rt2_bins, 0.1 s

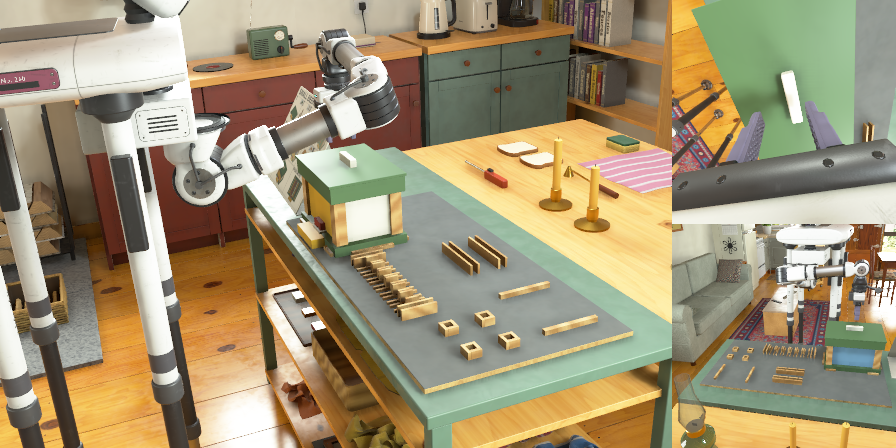R 586 338 270, 0 1 -100, 99 13 0, 50. Base. Camera 236 -1453 807, 16 91 -39, 98 -21 -7

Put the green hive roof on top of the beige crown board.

0 111 131 135 128 128 128 94 128 128 128
